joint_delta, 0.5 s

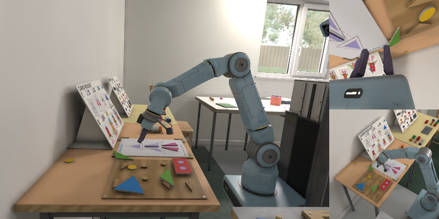R joints 0 20 9 100 -16 44 10, 603 68 68, 37 5 -93, 16 98 12, 36. Torso joints 253. Base. Camera 571 870 349, -7 -98 -19, -100 6 6

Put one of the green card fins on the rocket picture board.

R436682479175384966464500 B500500500
